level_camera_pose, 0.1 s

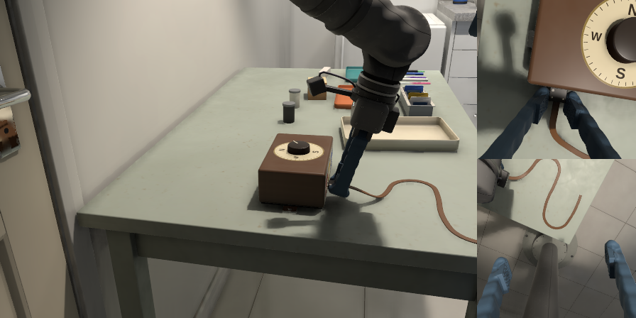R 357 81 579, 0 100 0, 94 0 33, 124. L 162 350 687, -26 96 6, 25 0 97, 20. Camera 1167, -2 40 92, 100 4 0
R589520395500600500594500533124 L540588422474596506525500597020

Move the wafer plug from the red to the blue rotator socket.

R590520395 L546588423475597507525500597000
